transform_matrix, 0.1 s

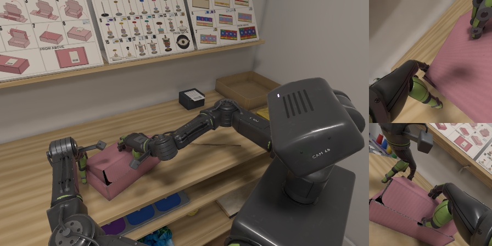R 578 -9 864, 44 -1 -90, 90 -5 44, 62, tips 14 8 124, 24 84 125, 6 86 125, -10 41 60, -22 41 55. L 691 118 815, 1 -1 -100, -84 54 -1, 95, tips 15 8 124, 24 -101 126, 6 -101 126, -10 -40 66, -21 -39 60. Base. Camera 27 387 1466, 49 -66 -57, -79 -61 2
right matrix: 0.043 0.897 0.441 0.578 0.999 -0.046 -0.006 -0.009 0.015 0.440 -0.898 0.864; gripper: 0.062; thumb: 0.014 0.008 0.124; index: 0.024 0.084 0.125; middle: 0.006 0.086 0.125; ring: -0.010 0.041 0.060; little: -0.022 0.041 0.055
left matrix: -0.536 -0.844 0.006 0.691 -0.844 0.536 -0.008 0.118 0.004 -0.009 -1.000 0.815; gripper: 0.095; thumb: 0.015 0.008 0.124; index: 0.024 -0.101 0.126; middle: 0.006 -0.101 0.126; ring: -0.010 -0.040 0.066; little: -0.021 -0.039 0.060
base: 0.000 0.000 0.000

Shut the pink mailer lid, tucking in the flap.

right matrix: 0.044 0.907 0.419 0.581 0.999 -0.042 -0.013 -0.009 0.006 0.419 -0.908 0.861; gripper: 0.047; thumb: 0.014 0.011 0.124; index: 0.024 0.080 0.125; middle: 0.006 0.080 0.125; little: -0.021 0.041 0.055
left matrix: -0.539 -0.842 0.004 0.689 -0.842 0.539 -0.007 0.118 0.004 -0.007 -1.000 0.813; gripper: 0.093; index: 0.024 -0.099 0.126; middle: 0.006 -0.102 0.126
